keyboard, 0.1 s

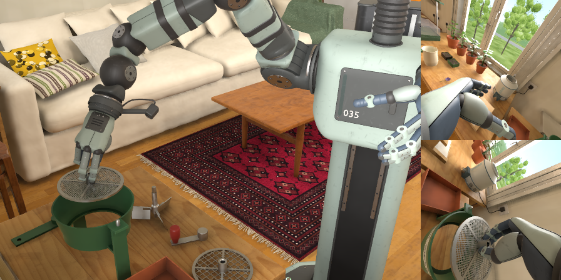R -226 461 720, -29 95 -8, -9 -11 -99, 11, tips 13 26 104, 20 50 105, 5 49 105, -8 36 47. L 231 287 579, -92 38 0, -11 -27 96, 81, tips 13 10 103, 18 -89 104, 3 -89 105, -11 -90 102. Base. Camera 668, 0 47 88, 100 0 0

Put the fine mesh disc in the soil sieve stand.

R> a1 f4 s2 x11
